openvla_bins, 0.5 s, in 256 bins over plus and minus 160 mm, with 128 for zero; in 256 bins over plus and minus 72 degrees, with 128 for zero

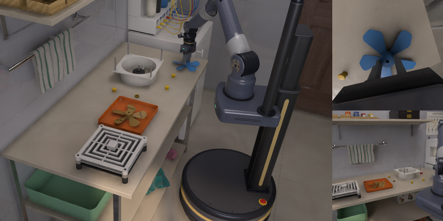R 126 -302 2244, -8 81 58, 58 -44 69, 35. Base. Camera 1087, 7 -81 -58

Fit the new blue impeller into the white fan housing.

118 78 81 128 125 126 2 128 128 128
